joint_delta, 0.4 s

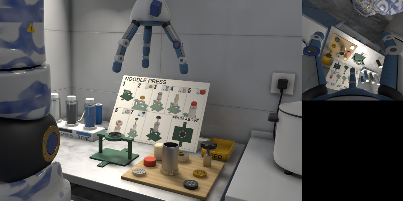R joints -13 -5 -20 102 -2 83 -96, 391 -45 1152, 0 0 -100, 0 100 0, 142, tips 0 -82 147, 71 41 147, -71 41 147. Torso joints 508. Base. Camera -214 -312 1202, 90 39 -19, 40 -92 4

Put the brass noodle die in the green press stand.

R500500500500500500501500 B559517500
